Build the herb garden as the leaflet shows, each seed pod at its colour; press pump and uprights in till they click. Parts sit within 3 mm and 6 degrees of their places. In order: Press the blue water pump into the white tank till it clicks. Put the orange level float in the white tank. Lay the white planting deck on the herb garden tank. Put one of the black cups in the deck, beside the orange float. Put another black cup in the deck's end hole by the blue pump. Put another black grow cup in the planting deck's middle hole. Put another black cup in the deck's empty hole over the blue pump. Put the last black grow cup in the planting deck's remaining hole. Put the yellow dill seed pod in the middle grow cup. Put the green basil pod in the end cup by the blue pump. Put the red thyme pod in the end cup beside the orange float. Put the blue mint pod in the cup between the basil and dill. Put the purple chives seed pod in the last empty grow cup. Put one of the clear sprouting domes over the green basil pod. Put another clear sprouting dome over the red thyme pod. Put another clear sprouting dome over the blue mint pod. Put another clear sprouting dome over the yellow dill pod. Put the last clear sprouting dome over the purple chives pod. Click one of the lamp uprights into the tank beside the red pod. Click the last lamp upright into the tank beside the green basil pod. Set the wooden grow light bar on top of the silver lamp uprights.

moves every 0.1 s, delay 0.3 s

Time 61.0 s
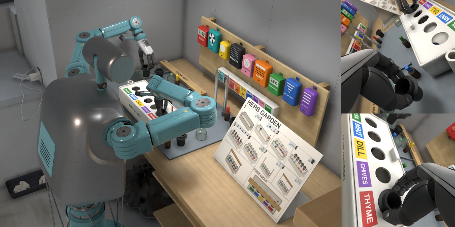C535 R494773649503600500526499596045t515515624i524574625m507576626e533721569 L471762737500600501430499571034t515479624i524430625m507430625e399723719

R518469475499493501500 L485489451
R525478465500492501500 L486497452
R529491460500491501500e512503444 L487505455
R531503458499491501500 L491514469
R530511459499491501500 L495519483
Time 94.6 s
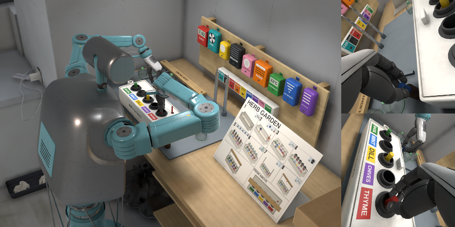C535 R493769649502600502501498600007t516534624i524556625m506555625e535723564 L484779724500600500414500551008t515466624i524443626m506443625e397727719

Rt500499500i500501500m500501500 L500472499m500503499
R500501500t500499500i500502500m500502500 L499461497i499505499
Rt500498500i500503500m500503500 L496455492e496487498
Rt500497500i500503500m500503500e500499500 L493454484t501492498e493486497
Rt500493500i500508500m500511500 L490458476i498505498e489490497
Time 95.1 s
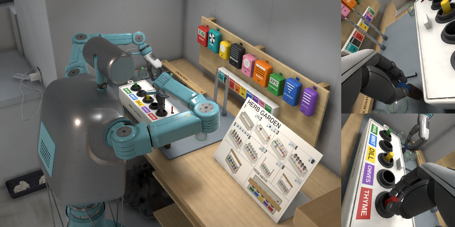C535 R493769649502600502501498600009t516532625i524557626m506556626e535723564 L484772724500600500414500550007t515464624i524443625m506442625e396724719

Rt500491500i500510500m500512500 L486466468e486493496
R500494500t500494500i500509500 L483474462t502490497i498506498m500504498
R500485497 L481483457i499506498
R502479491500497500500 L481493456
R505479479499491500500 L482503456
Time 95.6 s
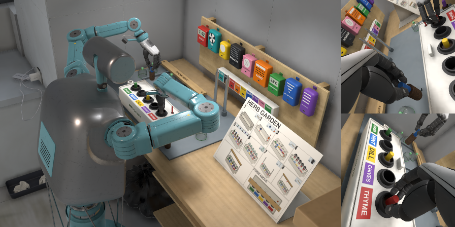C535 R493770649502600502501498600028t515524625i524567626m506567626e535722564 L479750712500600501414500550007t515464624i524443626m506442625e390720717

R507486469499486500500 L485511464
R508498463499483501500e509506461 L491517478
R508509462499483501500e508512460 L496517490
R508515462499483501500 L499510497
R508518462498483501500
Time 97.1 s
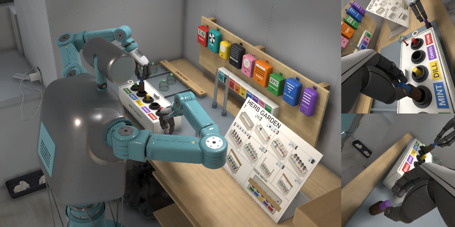C535 R500772613500600500450500587032t515523625i524570626m506570626e538732526 L469754690500600500414500550007t515464624i524443626m507442625e381724716

R500513500t500507500 L500503502496500499500
R500517500t500506500i500494500m500494500 L499511502496500499500
R500516500t500505500i500494500m500494500e500505499 L499520501
R500511500t500505500i500494500m500494500 L500526500
Rt500505500i500494500m500494500 L500528500
Rt500505500i500494500m500494500 L500524500
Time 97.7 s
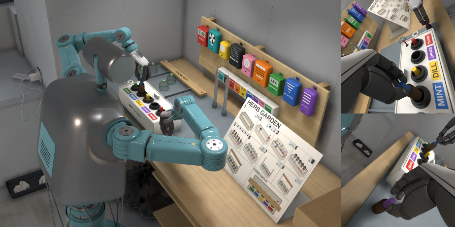C535 R500779613500600500450500587016t516531625i524562626m506562626e538735526 L469758691501600496414503550007t515464624i524443626m507442625e380727716

Rt499501499i500494499m500499499 L500518500
Rt500504498i499498499m500497498 L500510500
Rt500509497i499498498m500496497 L500504500
Rt501511497i499498499
hold
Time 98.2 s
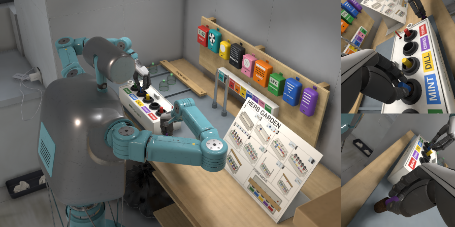C535 R500780613500600500451500587008t515533625i524556626m506557626e538735526 L469769691501600496414503551007t515464624i524443626m507442625e378729715

Rt501509498i499496499
R500495500m499495498 Lt501494499i499503499m500502500
R500484500 L500500500t500499500i500501500m500501500
R500471502 Lt500501500i500499500m500499500
R499460505 Lt500501500i500498500m500498500
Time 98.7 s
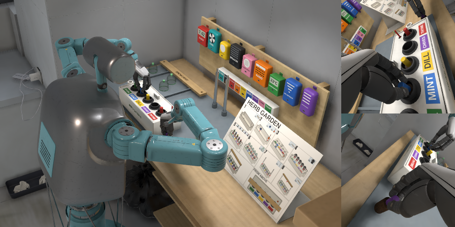C535 R500779613500600500451500587007t516535625i524557626m507558626e538735526 L469769691501600496414503551007t515464624i524443626m507442625e378730715

R497454511 Lt500502500i500498500m500497500
R494454520e500472525 Lt500503500i500497500m500497500
R491460529 Lt500508500i500491500m500492500
R488468538 Lt500509500i499489500m500491500
R486478544 L500495502i499492499
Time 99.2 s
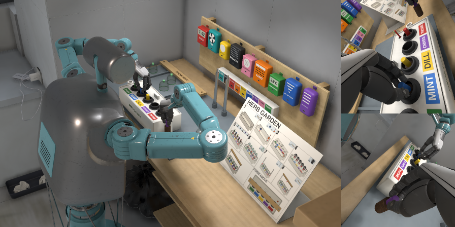C535 R499759617500600500451500587007t516535625i524557626m506557625e539724532 L469769691501600496414503550013t515467625i524440626m507439625e378729715

R484485548 L500483504500499500500
R484490549t500509497i499495498e488488548 L499475511500495500500
R484494550t500510497i499494498m500494498e484489548 L499476523500489501500
R485499550t500511496e482495547 L499483533500484501500
R485505548e481500544 L498493538500482501500
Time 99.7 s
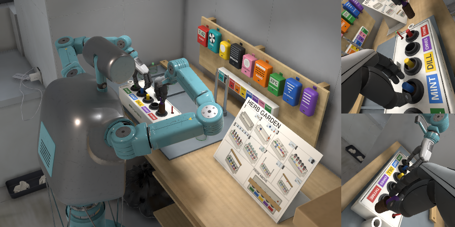C535 R492748640500600499450501587007t516535625i524557626m506557625e535715557 L469764693501600496412503548031t515476625i523430625m507430625e378728715

R488513539e484504534 L498501539501481501500
R492519525e491508520 L498507539501480501500
R497518511e497508509 L498510539501480501500
R499511503t500509497 L498511539501481500500
Rt500507498i499496499m500495498 L498511538501481500500
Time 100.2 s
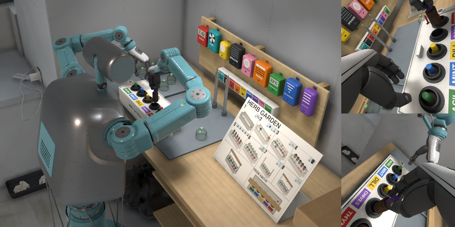C535 R486751662500600499450501587006t516536624i524557626m506557626e527715577 L468760712500600496402501518031t515476625i523430625m507430625e376730714

R500500500 L498511538501481501500
Rm500496498 L498511538501481501500
Rt500508498 L498511539502481500500
L498511539502480500500
L499511538501481500500
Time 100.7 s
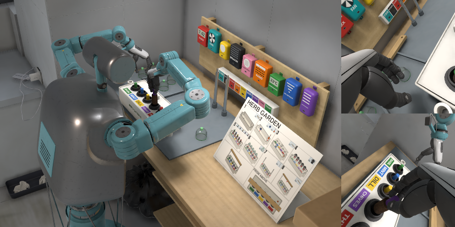C535 R485754663500600500451500587007t516535624i524556626m506557626e527717578 L467766732500600497401499483031t515476625i523430625m507430625e375731714

L499511538501481500500
L498511539501481500500
L498511538501480500500
L498511538501480501500e513494505
L498510536501483501500e514492505
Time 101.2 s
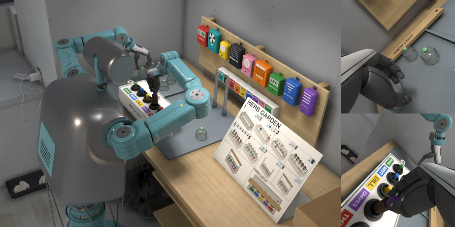C535 R485754663500600500451500587007t516535625i524556626m506557626e527717578 L466772753500600499413500450031t515476625i523430625m507430625e378730715

L498509533501489500500
L498507524501494500500
L500503512
hold
hold
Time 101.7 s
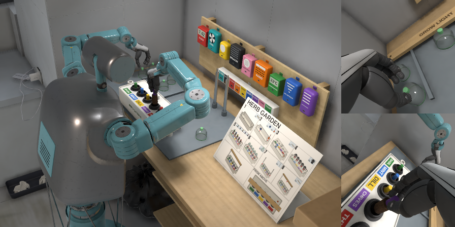C535 R485754663500600500451500587007t516535625i524556626m506557626e527716578 L466777770500600499429499430031t515476625i523430625m507430625e385728717

hold
R500501500501500502500 L500507500t500495499i500501500m500502500
R500504499502500503500 L500513499t500493499i500504500m500505500
R500512499 L499516499
R500521499 L499514500t500496500i500504500m500505500
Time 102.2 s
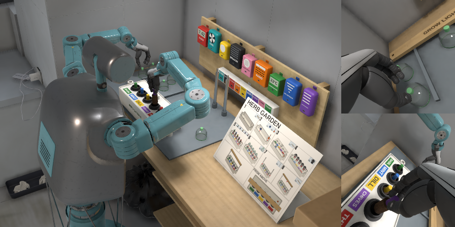C535 R485754663499600500451499587007t516535625i524556626m506557626e528717578 L466778771500600500429500430030t515475625i523430625m507430625e386728717

R499527500 L499509500t500497500i500504500m500505500
R500528500 Lm500505500
R500524500 Lt500497500i500504500m500505500
R500519500 Lt500497500i500504500m500505500
R500510500 Lt500497500i500504500m500505500
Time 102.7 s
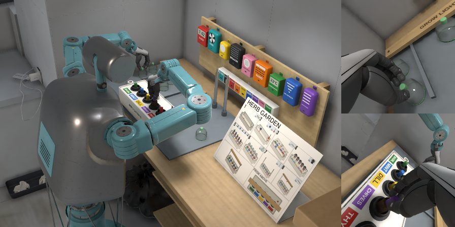C535 R485765662498600502451497587007t516535625i524556626m506557626e529723577 L466784771500600500429500430016t515468624i523436625m507438625e386729717

Lt500497500i500504500m500505500
Lt500501500i500504500m500505500
Li500504500m500500499
Li500504500
Li500504500
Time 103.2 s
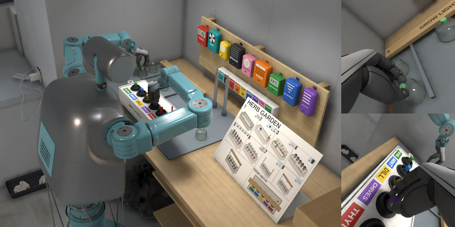C535 R485770662498600502451497587007t516535625i524556626m506557626e530726576 L466783771500600500429500430008t515466625i524442625m507444626e386729717

Rt500506499i499497499m500497499 L500498500t500498500i500500499m500501500
Rt500502500i500499500m500499500 L500489498t501493498i500501499m499503499
Rt500499500i500501500m500501500 L500478495501501500500m499504499
R500500500i500501500m500501500 L500467487501506500500m500503499
Rt500498500i500502500m500502500 L499462477500511500500t500495499i499503499
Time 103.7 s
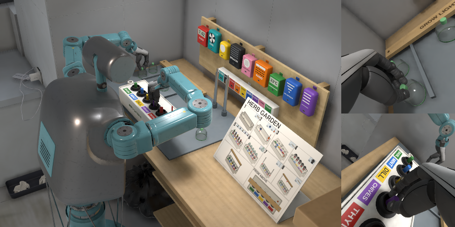C535 R485770662498600502451497587008t516535625i524557626m506557626e530726576 L465782770500600500429500430008t515467624i524444625m507444625e385729717

Rt500498500i500503500m500503500 L498463467500514500500t500495499i499504499m500502499
Rt500495499i500507499m500506499 L497468459500515500500t500494498i498505498
Rt500490499i500511499m500510499 L497474454499516500500t501493498i498506498m500502499
R500498500t500492500m500509500 L498479452499516500500t501492498m500503499
R501489499m500506500 L497481451499516501500
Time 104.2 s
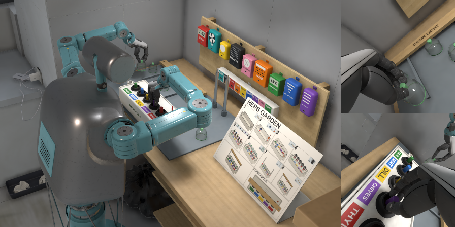C535 R485770662498600502451497587014t515531625i524561626m506561626e530726576 L465764757500600501417501444005t515465624i524443625m506446624e379729715

R503477498500502500500t500498500e500484497 L497482450499516501500i499507498
R512467494500507500500e502477491 L497481450499516500500t501491497
R521464488499513500500e505473481 L497482450499516500500
R533476481499517500500i499500500 L498484449499516500500
R541493476499518500500 L498490449499516501500
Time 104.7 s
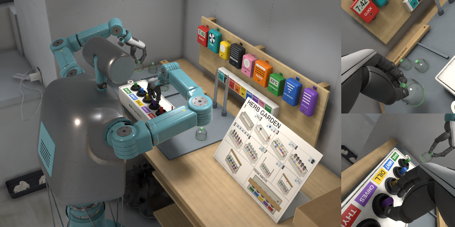C535 R487761661498600502454497589032t515523624i524570625m506570625e530721575 L463754732500600501405501470004t515465624i524444625m506447624e373730713

R545508475499518500500 L498502452499515501500
R545516475499518499500 L498515459499514500500
R543519475499518499500 L498523474499509500500
R543520475499518499500e508506465 L499523488
R543521475499518499500e506506467 L500515496
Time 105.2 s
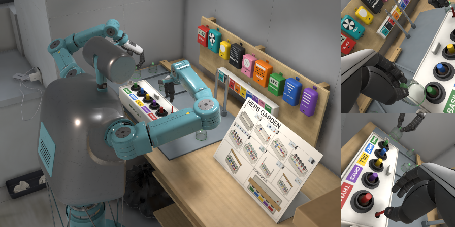C535 R508758649498600501484499599032t515523624i523570625m506570625e536717557 L461752707500600501400500497004t515465624i524444626m506447624e370731712

R543521476499519499500e504506470
R541522477499518500500e503508473
R538523478500516500500e502510476
R528524484500510499500 Lt501491498i498508497
R518521490
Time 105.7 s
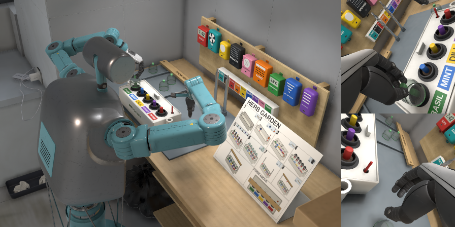C535 R530769636499600500518500598032t515523624i523570625m506570625e539721540 L461759704500600500400500500004t515465624i524444626m506447624e369733711

R508512495 L500500500
R503504498
R500500500
hold
hold
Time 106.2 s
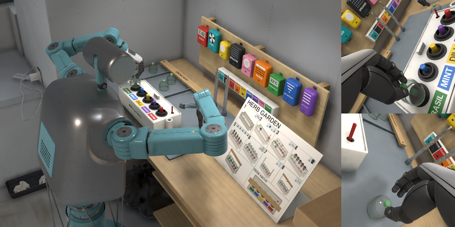C535 R538778631500600500526500596032t515523624i523570625m506570625e539725535 L461759704500600500400500500004t515465624i524444625m506447624e369733711

R500506500t500505500i500496500m500495500 L500501502497501498500
R500512501 L499503503494500496500
R500515501m500495500 L499507503
R499513501t500504500i500496500m500495500 L499509501
R500508500t500504500m500495500 L500509500
Ri500496500m500495500 L500507500
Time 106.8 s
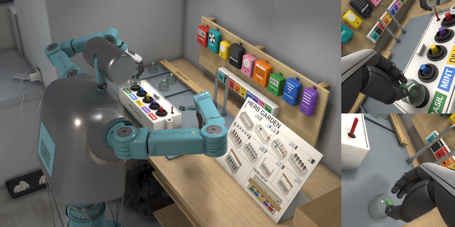C535 R538781631500600500526500597023t515528624i523566625m506566625e539728535 L461760704503600495400503500004t515465624i524444625m506447624e367734710

Rt500504500i500496500m500495500 L500504500
Rt500504500i500496500m500495500
Rt500504500i500496500m500495500
Rt499504500i500496500m500495500
Rt499499500i500496500m500499500
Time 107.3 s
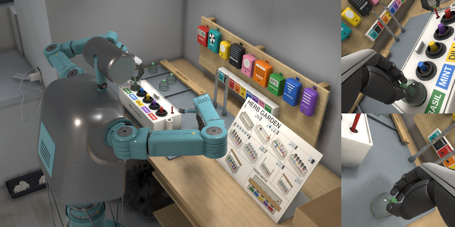C535 R538783631500600500526500597011t516533624i523561625m506558626e539729535 L461763704503600495400503500004t515465624i524444625m506447624e366735709

Ri500496500
Ri500496500
Ri500495500
Rt500502500i500498500m500499500
R500501500t501507498i500499499m500497498 Lm500502500
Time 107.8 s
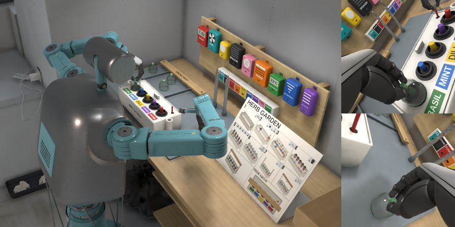C535 R538783631500600500526500597009t515532625i524555625m506556626e539729535 L461763704503600495400503500004t515465624i524444625m506447624e366735709

Rt501511497i499498498m500496498
Rt501509497
R500501500t501508498
Lt502492498m500501500
Rm500496499 Lt501494498i499507498m499500500
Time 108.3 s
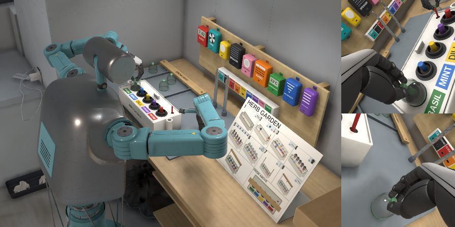C535 R538784631500600500526500597006t515534624i524554625m506555625e539729535 L461763704503600495400503500004t515465624i524444625m507447625e366735709

Rt501509498i499496499
Rt501510497m499495498
Rt501511497i499495499 Lm501500500
hold
hold
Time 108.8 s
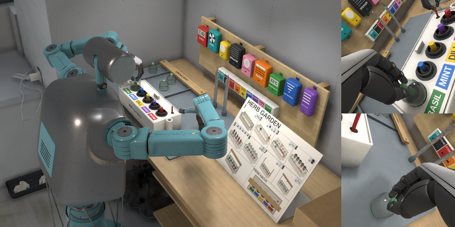C535 R538784631500600500526500597006t515534624i524554625m507555625e539729535 L461763704503600495400503500005t515465624i524445626m506447625e366735709

R499488500499501500500t500511497m500496498 L500501500t501496499i499503499
R497474501 Lt500499500i499500500m499500500
R490459505500503500500 Lt500501500i500499500m499499500
R482452508500505500500e496471510 L500501501t500502500i500498500m499498500
R472452511500507500500e494466516 Lt500502500i500498500m500497500
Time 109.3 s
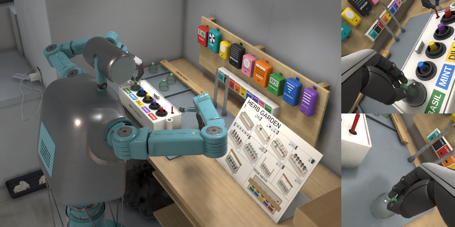C535 R538779631500600499527500596005t515535624i524554626m506555625e539726536 L461763704503600495400503500006t515466624i524444626m506447625e366735709

R464458514500507500500 Lt500503500i500497500m500496501
R457467517500507500500 Lt500508500i500491500m500487501
R453473518500507500500 L500500501t500509500i500489500m501481501
R450478519500507500500 L502496510t501506500m501481500
R449483519500507500500e481475540 L505492522500498500500m501493500
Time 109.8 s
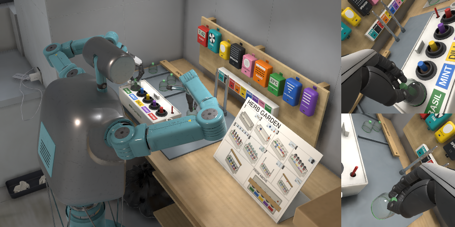C535 R523756638500600500538500593005t515535624i524554626m506555625e536711545 L461763705503600495400503500014t514470624i524439626m506442625e366735709

R450496519500507500500e478479542 L509496538500493500500m500501500
R454510518500506501500e480489540 L511503549500488501500m500505500
R470521512500504501500e487500530 L513510555500484501500
R486524505 L514512556501483501500
R495517500 L513513555502482501500
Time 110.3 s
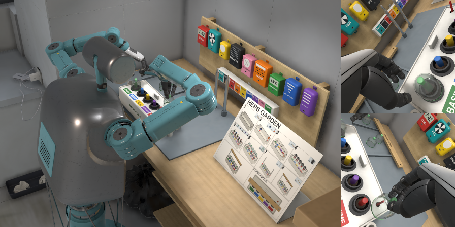C535 R497752648500600499549500587005t515535624i524554626m506555625e527701566 L464762719503600495400502491032t515476624i524430626m506429625e370733712

L513513555502482502500
L513513556502482501500
L513513556502482501500
L513513556502482501500
L513513556502482501500e536493508
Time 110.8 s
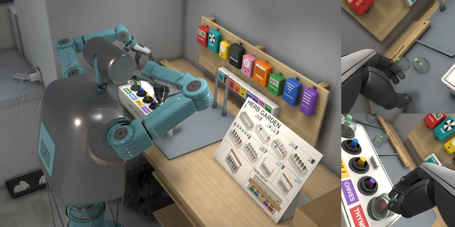C535 R493758649500600500550500586005t515535624i524554626m506555625e526703570 L471769748501600497408500461031t515476624i524430626m507431625e381730716

Rt500510497i498494497 L513513555502483501500e541493507
L513511553502484500500
L511510544502488500500
L508508533502493500500
R500500500 L504504518
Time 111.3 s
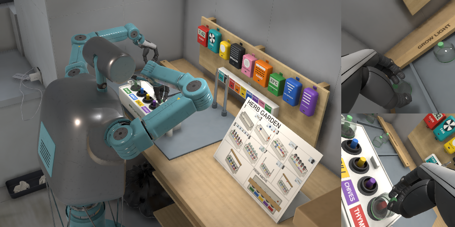C535 R493758649500600500550500586005t515535624i523554625m506555625e526703570 L478775776500600499424499435031t515476624i524430626m507431625e401727720

L502501507501499500500
L501500501
hold
hold
R500501500501501499500 L499506500t500495500i500507499m500504500
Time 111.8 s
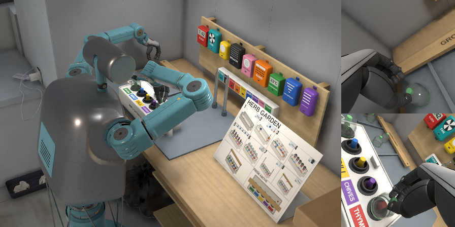C535 R493758649500600500550500586005t515535624i523554625m506555625e526703570 L480777785500600500428500430031t515476624i524430626m507431625e410728720

R499502500501501498500 L499512500
R499506500501500498500 L499515500t500495500i500507500m500504501
R500509500 L499514500t500495500i500505500m500504500
R500510499 Lt500496500i500505500m500505500
R500507500 L500503499t500496500i500506500m500506500
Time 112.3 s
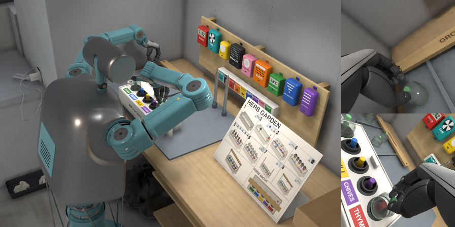C535 R493759649502600501551498586005t515535624i523554625m506555625e526703571 L480781785500600500428500430021t515472624i524437625m507434625e410729720

R500504500 Lt500495500i500505500m500505500
Lt500495500i499506500m500505500
Lt500495500i499506500m500505500
Lt499500500i499501500m500503500
Lt500495499i499502499m500501499
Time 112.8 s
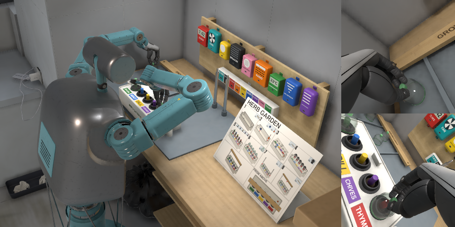C535 R493763649502600501551498586005t515535624i523554625m506555625e527705571 L480783785500600500428500430008t515466625i524444626m507442625e409730720

Rt500505498i500497499m500498499 L500495497t501490497i499503498m500502498
R500501500t500501500i500499500m500499500 L499486491t501487496i499505498m499504498
Rt500499500i500501500m500501500 L498477480500503500500m499505498
Rt500499500i499502500m500502500 L496473467500509500500i499507497m499506497
Rt500498500i500503500m500503500 L496472458500514500500
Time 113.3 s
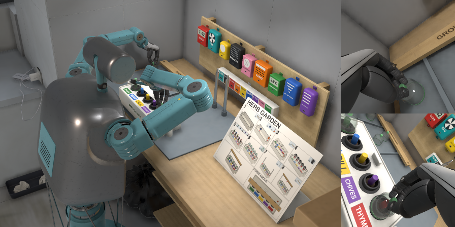C535 R493763649502600501551498586006t515534624i524554625m506555625e527705571 L480781783500600500428500430005t515464625i524445626m506443625e407729720

Rt500497500i500503500m500503500 L495473454500517500500i499507498e469493497
Rt500492500i500510500m500511500 L495474452499518500500
Rt500488500i500515500m500519500 L495476452499519500500
R503495500t500487500i500517500m500521500 L495476452499519500500
R510485500m500511500 L495476451499519501500
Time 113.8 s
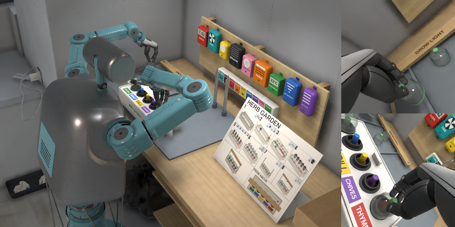C535 R493763649502600501551498586015t515530625i523560625m506560625e527705571 L477767763500600501414501449003t515463624i525447625m506443625e392726719

R521475499500502500500m500503500 L496475451499519501500
R534469498500505500500e504489479 L496475451499520500500
R543468497500507501500e505491477 L495475452499520500500
R548469497500507501500e505494478 L495475452499519500500
R549471497499507501500e504496482 L496476451499519500500
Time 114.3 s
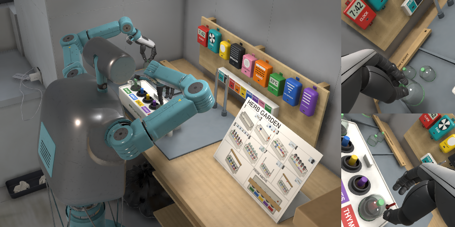C535 R501754648502600501553498585045t515517625i523576625m506577625e528702565 L474755737500600501402500481003t515463624i525447625m506443625e384726717

R549472498499507500500e502496487 L496476451499519500500
R543475498500506500500e501497492 L496476451499519500500
R534481498500504500500e501499495 L495478450499519501500
R522488498500503500500e500498496 L496489451499520501500
R510494499 L496504452499520500500
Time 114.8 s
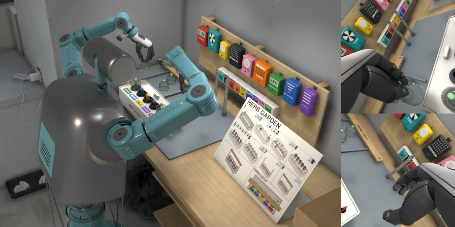C535 R526739647500600500563500577045t515517625i523577625m506577625e530700557 L471742712501600501401501514003t515463624i525447625m506443625e383723716

L496522461499518500500
L498538476499516500500
L499543488499512500500
L499537496499506500500
L500523499500502500500
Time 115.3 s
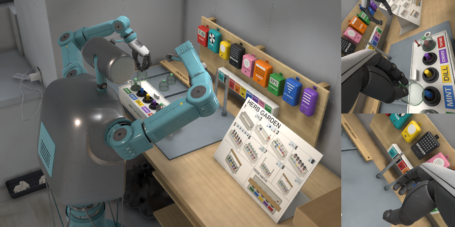C535 R531736646500600500565500576045t515517625i523577625m506577625e530699556 L469747691500600501411500545003t515463624i525447625m506443625e383724716

L500510500
hold
hold
hold
L499501500498500500500
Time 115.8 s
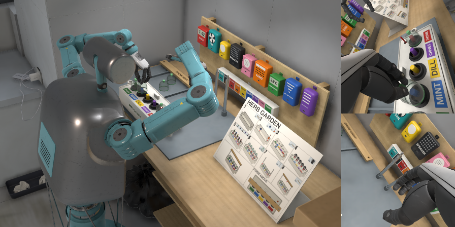C535 R531736646500600500565500576045t515517625i523577625m506577625e530699556 L469758690500600500413500550003t515463624i525447625m506443625e381727716

L498502500497500500500
L498506500
L499509500
L500510500
L500508501
hold
